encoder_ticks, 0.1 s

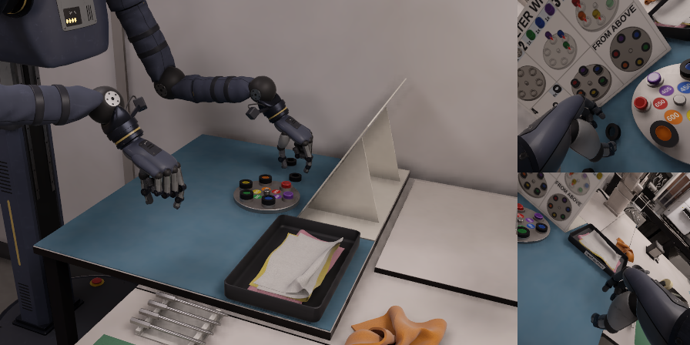R joints 47 59 -78 121 23 -62 69, 469 -215 124, 0 0 -100, 100 9 0, 29, tips 15 17 125, 15 77 125, 6 44 74, -10 40 66, -21 39 59. L joints 17 13 -10 85 7 -63 8, 592 246 40, 0 6 -100, -100 2 0, 30, tips 15 -15 125, 15 -78 126, 6 -43 74, -10 -40 66, -22 -39 59. Torso joints 770. Base. Camera 1059 -1116 670, -35 84 -41, 92 40 2
2585,2723,1160,3422,2315,1343,2835,29,15,17,125,15,77,125,6,44,74,-10,40,66,-21,39,59,2240,2193,1932,3013,2130,1329,2137,30,15,-15,125,15,-78,126,6,-43,74,-10,-40,66,-22,-39,59,770,0,0,2048

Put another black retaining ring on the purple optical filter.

2584,2722,1160,3421,2315,1343,2834,29,15,17,125,15,77,126,6,44,74,-10,40,66,-21,40,60,2237,2195,1923,2991,2131,1355,2143,31,15,-15,124,15,-78,126,6,-43,74,-10,-40,65,-21,-39,60,770,0,0,2048
